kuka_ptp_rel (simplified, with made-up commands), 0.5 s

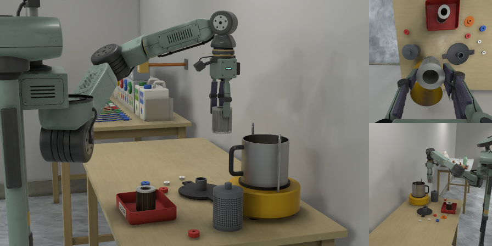R joints -68 115 69 94 61 107 143, 671 114 312, -1 -1 -100, -3 100 -1, 56. Torso joints 613. Base. Camera 153 -1314 557, 27 95 -19, 96 -27 0

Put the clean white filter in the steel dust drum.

PTP_REL {A1 18.27, A2 -0.38, A3 9.19, A4 -24.18, A5 7.49, A6 1.70, A7 9.04}
GRIP(50.8)
